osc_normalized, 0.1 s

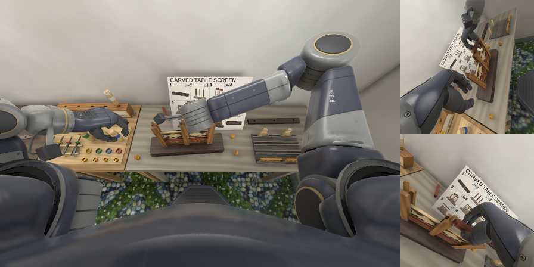R 398 28 245, 2 -3 -100, 100 8 1, 13, tips 15 34 125, 24 62 125, 7 62 126, -10 42 56, -22 42 51. L 301 275 311, 0 0 -100, -69 72 0, 19, tips 15 -30 125, 24 -64 125, 7 -64 126, -10 -40 66, -21 -39 59. Base. Head 0 62. Camera 97 1 713, 47 0 -88, 0 -100 0

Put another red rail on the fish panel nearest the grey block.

[-0.003, 0.000, -0.010, 0.000, 0.000, 0.000, 1.00, 0.000, 0.000, 0.000, 0.000, 0.000, 0.000, 0.000, 0.000, 0.000, 0.000, 0.000, 0.000, 0.000, 0.000, 0.000, 0.000, 0.000, 0.000, 0.000, 0.000, 0.000, 0.60, 0.000, 0.000, 0.000, 0.000, 0.000, 0.000, 0.000, 0.000, 0.000, 0.000, 0.000, 0.000, 0.000, 0.000, 0.000, 0.000, 0.000, 0.000, 0.000, 0.000]
